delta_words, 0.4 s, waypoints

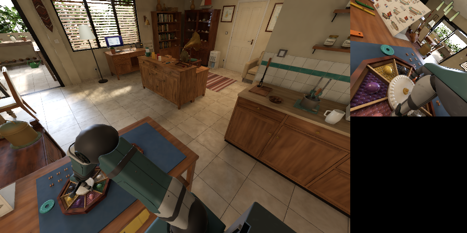R -508 743 330, 0 100 0, -93 0 38, 60, tips 15 -6 125, 15 95 125, 7 44 67. Base. Camera 1650, 0 61 79, 100 0 0

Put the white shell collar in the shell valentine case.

R down 4 tipaway 0 close 14t500504501i501494501m500500500 B500500500
